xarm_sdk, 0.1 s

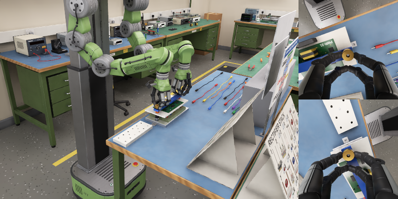R 439 -44 901, -1 0 -100, -93 38 1, 22, tips 18 -18 146, 18 20 146, -18 5 141, -18 -5 141. L 450 154 901, 0 0 -100, 34 94 0, 22, tips 18 18 146, 18 -20 146, -18 -5 141, -18 5 141. Base. Camera 1042 -1012 1472, -52 74 -43, 81 58 3
right.set_servo_cartesian([438.6, -44.3, 901.0, 179.6, 0.0, -112.3])
right.set_gripper_position(150)
right.move_thumb(17.7, -18.4, 145.6)
right.move_index(18.4, 19.9, 146.1)
right.move_middle(-18.4, 4.7, 140.8)
right.move_ring(-18.4, -5.3, 140.7)
left.set_servo_cartesian([449.8, 154.3, 901.2, 179.9, -0.1, 159.9])
left.set_gripper_position(151)
left.move_thumb(17.7, 18.2, 145.9)
left.move_index(18.4, -20.2, 146.1)
left.move_middle(-18.4, -4.9, 141.4)
left.move_ring(-18.4, 5.2, 141.3)
base.move(0.0, 0.0, 0.0)

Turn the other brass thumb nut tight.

right.set_servo_cartesian([445.9, -49.3, 901.4, 180.0, 0.2, -140.8])
right.set_gripper_position(50)
right.move_thumb(18.0, 7.4, 132.9)
right.move_index(18.4, -18.6, 125.7)
right.move_middle(-18.4, -15.3, 127.8)
right.move_ring(-18.4, 15.3, 128.5)
left.set_servo_cartesian([444.6, 147.1, 900.6, 179.9, -0.2, 131.4])
left.set_gripper_position(53)
left.move_thumb(17.9, -7.6, 133.7)
left.move_index(17.4, 17.8, 125.1)
left.move_middle(-18.4, 16.1, 128.4)
left.move_ring(-18.4, -15.8, 128.3)
